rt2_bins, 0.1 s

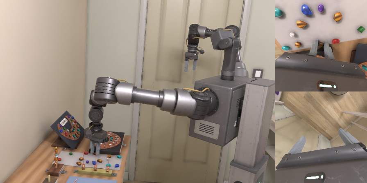R 479 -445 384, 0 0 -100, 0 100 0, 110. L 532 391 17, 0 0 -100, 98 18 0, 21. Base. Camera -429 1326 670, 59 -77 -23, -78 -62 7

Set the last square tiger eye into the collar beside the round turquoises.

0 128 128 128 128 128 128 0 128 128 128 128 128 128 254 128 128 128
